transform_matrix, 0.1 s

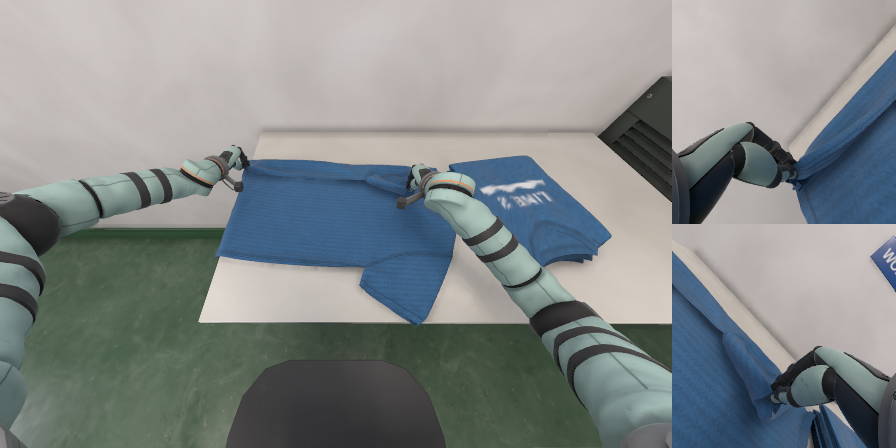R 601 -207 71, 34 -1 -94, 94 -4 34, 0, tips 12 35 105, 18 43 106, 3 40 106. L 726 285 46, 51 -9 -86, -85 14 -51, 0, tips 12 -35 104, 18 -41 105, 3 -40 105. Base. Head 0 45. Camera 161 0 518, 58 0 -82, 0 -100 0
right matrix: 0.041 0.941 0.337 0.601 0.999 -0.038 -0.014 -0.207 -0.001 0.337 -0.941 0.071; gripper: 0.000; thumb: 0.012 0.035 0.105; index: 0.018 0.043 0.106; middle: 0.003 0.040 0.106
left matrix: -0.169 -0.845 0.506 0.726 -0.986 0.142 -0.092 0.285 0.006 -0.515 -0.857 0.046; gripper: 0.000; thumb: 0.012 -0.035 0.104; index: 0.018 -0.041 0.105; middle: 0.003 -0.040 0.105
base: 0.000 0.000 0.000
head: -0.002 0.784

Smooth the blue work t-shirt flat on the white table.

right matrix: 0.041 0.949 0.314 0.589 0.999 -0.038 -0.015 -0.206 -0.002 0.314 -0.949 0.053; thumb: 0.020 0.079 0.075; index: 0.014 0.014 0.088; middle: 0.005 0.024 0.096
left matrix: -0.169 -0.849 0.500 0.722 -0.986 0.146 -0.085 0.286 -0.001 -0.508 -0.862 0.039; thumb: 0.020 -0.077 0.075; index: 0.013 -0.012 0.086; middle: 0.005 -0.025 0.095
head: -0.002 0.782
